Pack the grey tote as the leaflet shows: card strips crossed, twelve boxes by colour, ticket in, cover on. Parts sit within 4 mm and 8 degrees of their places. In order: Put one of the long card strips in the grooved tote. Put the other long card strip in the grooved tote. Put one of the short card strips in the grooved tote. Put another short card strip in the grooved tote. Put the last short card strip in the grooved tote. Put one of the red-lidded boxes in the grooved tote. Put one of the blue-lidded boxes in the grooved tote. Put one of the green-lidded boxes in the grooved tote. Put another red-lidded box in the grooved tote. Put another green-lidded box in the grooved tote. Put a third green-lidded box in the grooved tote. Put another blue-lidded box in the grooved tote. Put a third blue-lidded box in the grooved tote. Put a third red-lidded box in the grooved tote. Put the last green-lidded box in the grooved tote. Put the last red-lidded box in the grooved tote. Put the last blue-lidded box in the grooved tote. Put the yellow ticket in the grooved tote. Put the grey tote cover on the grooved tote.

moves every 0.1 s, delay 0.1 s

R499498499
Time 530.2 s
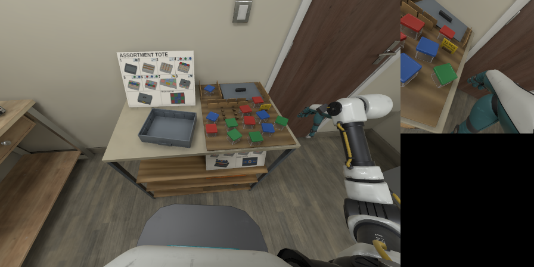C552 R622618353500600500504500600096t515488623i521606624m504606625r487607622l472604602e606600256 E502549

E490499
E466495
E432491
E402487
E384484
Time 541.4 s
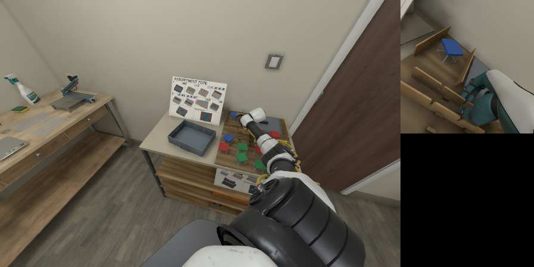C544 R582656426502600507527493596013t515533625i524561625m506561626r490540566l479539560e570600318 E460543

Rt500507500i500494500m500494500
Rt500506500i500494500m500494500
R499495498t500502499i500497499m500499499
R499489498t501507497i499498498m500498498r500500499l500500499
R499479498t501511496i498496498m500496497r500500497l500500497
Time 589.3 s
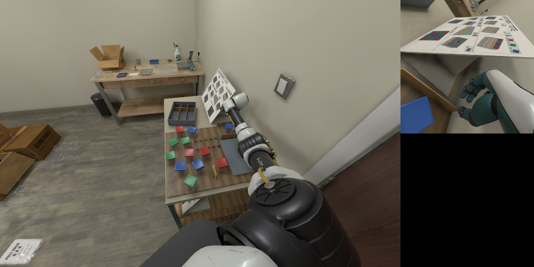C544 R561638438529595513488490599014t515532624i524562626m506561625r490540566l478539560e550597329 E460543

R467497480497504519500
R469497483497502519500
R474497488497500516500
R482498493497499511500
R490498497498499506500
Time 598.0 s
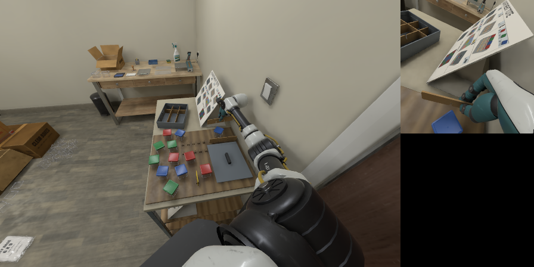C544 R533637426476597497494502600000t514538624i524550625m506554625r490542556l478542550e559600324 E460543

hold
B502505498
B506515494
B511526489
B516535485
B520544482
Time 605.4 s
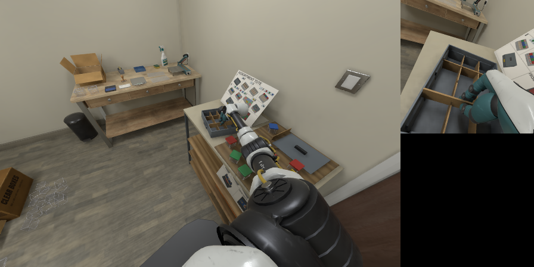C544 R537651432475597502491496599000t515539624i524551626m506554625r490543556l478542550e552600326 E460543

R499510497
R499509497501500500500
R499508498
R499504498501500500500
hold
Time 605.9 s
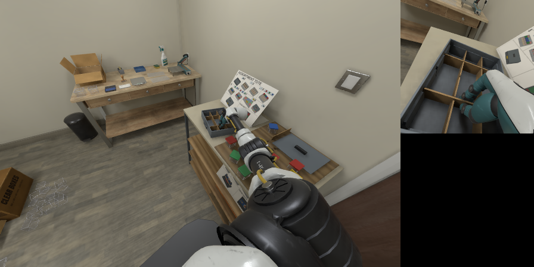C544 R537658432474596502491495599000t515539624i524551626m506554625r490543556l478542550e550601326 E460543

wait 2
Rt502506498i500499500m500498499
Rt500501500i500501500m500500501
Rt500498500i500502500m500502500
Rt500496500i500505501m500504500
Rt500494500i501512500m500507500r500499502l500499501
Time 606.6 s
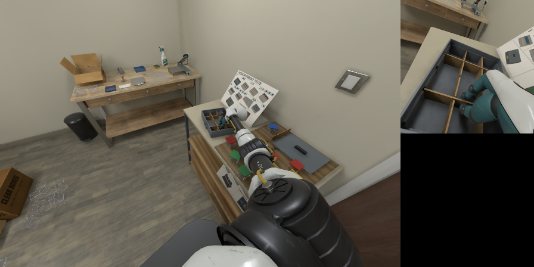C544 R537658432474596503490494599001t515537624i524551626m506554625r490543556l478542550e550601326 E460543

Rt501493500i500515499m500505500r500500504l501498505
Rt500498500i500512500r500499504l500499504
Rt500501500i500502499r500497504l500500504
R500491498i500497500r500498504l501499504
R500480498r500498503
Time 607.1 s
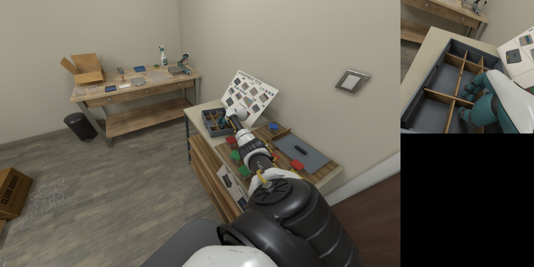C544 R537658432474596503491494599017t515531624i524565626m506561625r490541561l478540555e550601326 E460543

R500468498r500500502l501499503
R501458497500499500500r500500502
R501460494501495499500
R502472488502488497500r500500502
R502485485502483496500
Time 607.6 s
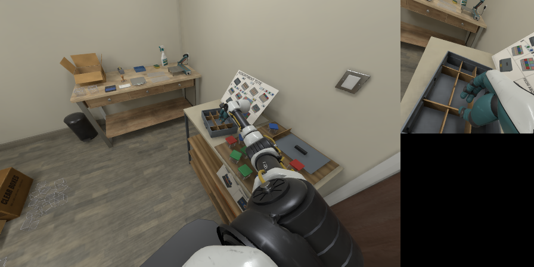C544 R537643431474597503488493599014t515532624i524561626m506561625r490540565l479539559e558599325 E460543

R502492484503481496500
R502496484503480496500
R503497484503480496500
R502496484503481496500
R502496484503481496500
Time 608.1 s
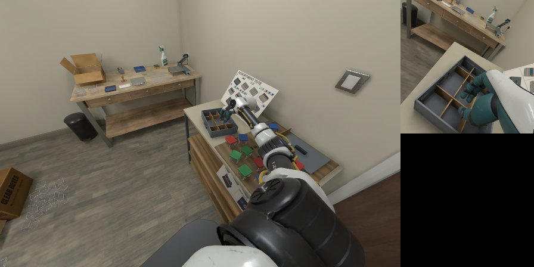C544 R539639424482598501455491589014t515532624i524561626m506561625r490540566l479539559e568595322 E460543

R503496484503481495500
R503496484503481496500
R502497483503481496500
R502497484503482496500
R502497485503483496500
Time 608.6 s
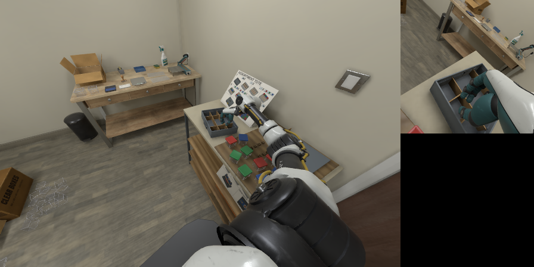C544 R540639416489599502427491567014t515532624i524561626m506561625r490540566l479539559e574591321 E460543

R502497488502486497500
R501497492501491498500
hold
hold
R499498498
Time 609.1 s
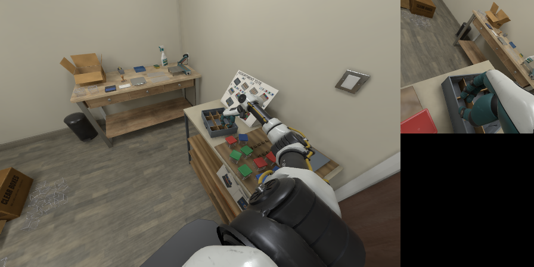C544 R542638412494600503414493550014t515532624i524561626m506561625r490540566l479539559e576588321 E460543

hold
hold
B502499497
B507497487
B514495473
B521492460
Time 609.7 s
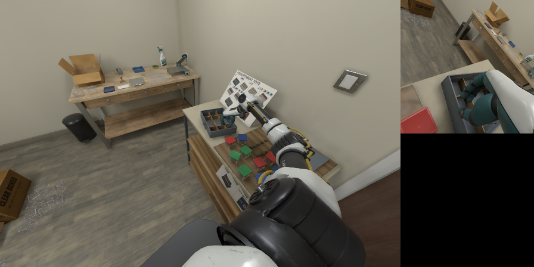C544 R541638412494600503414493551014t515532624i524561626m506561625r490540566l479539559e576588321 E460543

B528488448
B533485438
B536484432
B538484428
B538483426
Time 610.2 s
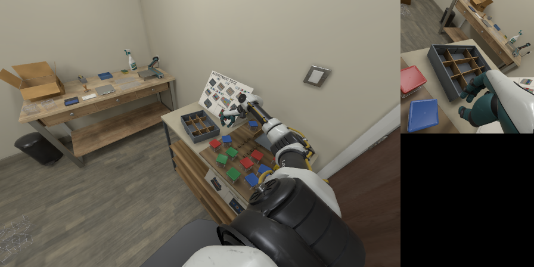C544 R542638412494600503414493551014t515532624i524561626m506561625r490540566l479539559e576588321 E460543

B537483429
B535485434
B530487441
B525489451
B519492464
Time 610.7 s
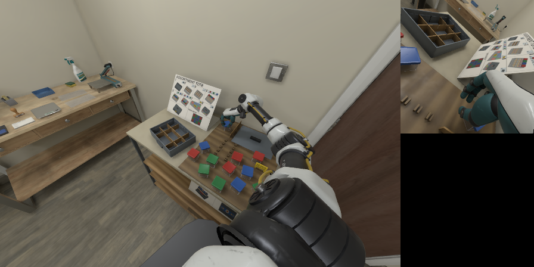C544 R542638411494600503414493551014t515532624i524561626m506561625r490540566l479539559e577588320 E460543

B512495478
B505498491
hold
hold
hold
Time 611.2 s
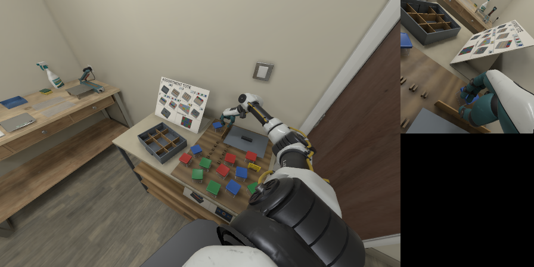C544 R541638411493600503414493551014t515532624i524561626m506561625r490540566l479539559e577588320 E460543

hold
hold
hold
hold
hold
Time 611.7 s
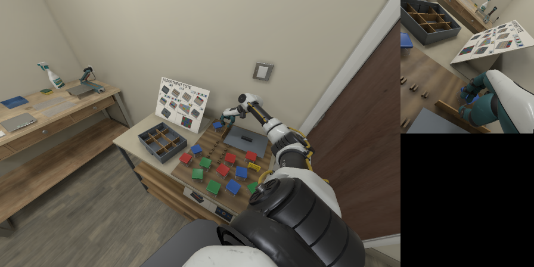C544 R541638412494600503414493551014t515532624i524561626m506561625r490540566l479539559e576588320 E460543

hold
R499499498
R498507499
R498515500
R498521500
R498524500
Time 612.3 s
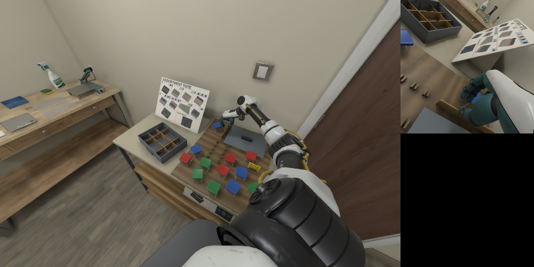C544 R541643412494600503414493551014t515532624i524561626m506561625r490540566l479539559e574591321 E460543

R499524499501500499500
R499521499
R500517498
R500512498
R500506498
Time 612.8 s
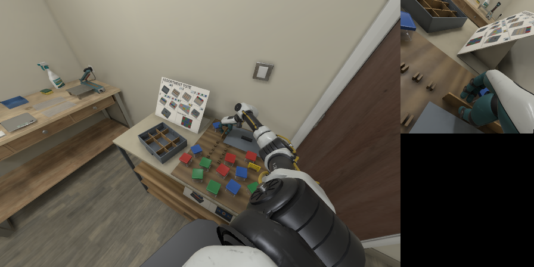C544 R541655412494600504414493551014t515532624i524561626m506561625r490540566l479539559e568596321 E460543

R500500499500500500500
R499498498
R499498498
hold
hold
Rt500505500i500494500m500496500
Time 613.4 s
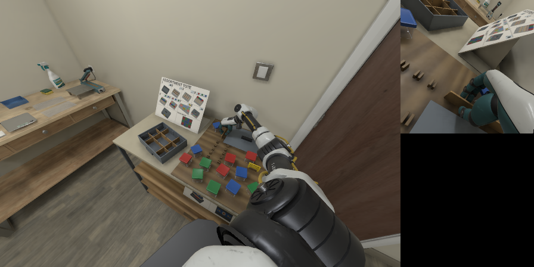C544 R541656413494600504414493550014t515532624i524561626m506561625r490540566l479539559e567597322 E460543

hold
Ri500494499m500496500
Rt500504500i500494499m500496500
Rt500504500i500495500m500496500
Rt500502500i500498500m500496500
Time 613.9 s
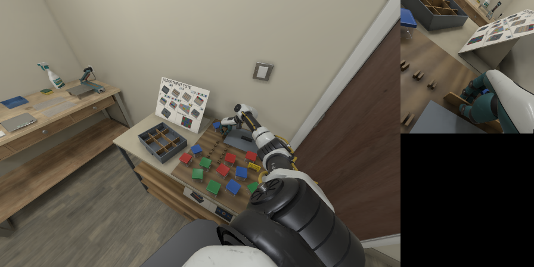C544 R541656413494600504414493550002t515538624i524553625m506555625r490540566l479539559e567597322 E460543

Rt500502499m500500499
Rt501507497i499497498m500499498r500501498l500500499
Rt501512496i498495498m500497498r500500497l500500497
Rm499495498r500500497
R499491498r500500497l501500497
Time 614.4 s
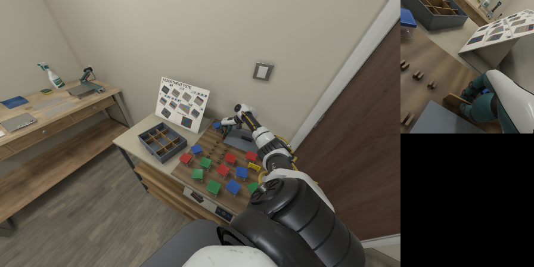C544 R541656413494600503414493550000t515540624i524553625m507555625r490540564l479539557e567597322 E460543

R499478498i499494498r500500497
R499465497r500500497l501501498
R498458496r500500497l500500498
R487461493
R469471486500501500500r500501497l500500498
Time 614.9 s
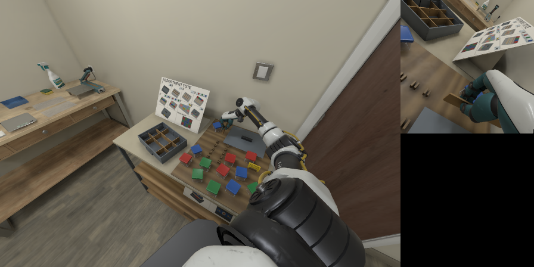C544 R540642412494600504414493551000t514539624i524552625m506554625r491540560l479540554e573592321 E460543

R455484481500502500500
R449491479500502500500
R447494479500502501500r499501499l500501499
R447496480500502501500
R447496481500502500500
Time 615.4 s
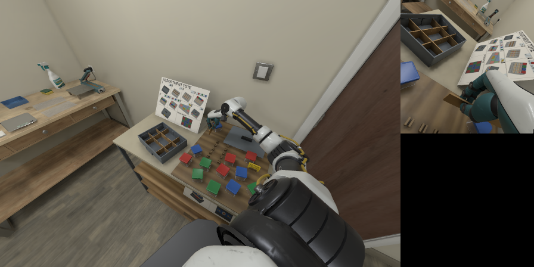C544 R516636403494600504416493553000t514539624i524552625m506554625r490541557l479540552e575596317 E460543

R446496482500502500500r500501499l500501499
R445497483500503500500
R445497483500503500500
R445497484500503500500
R445498486500503500500
